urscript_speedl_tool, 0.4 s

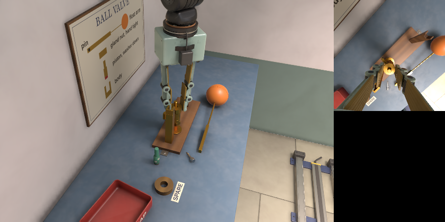R 39 522 686, 0 100 0, 95 0 31, 37. Camera 645, 1 63 78, 100 -2 0

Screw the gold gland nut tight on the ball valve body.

speedl(in_tool([0.000, 0.000, 0.000, 0.00, 0.01, 1.51]), a=5)
rq_move(214)
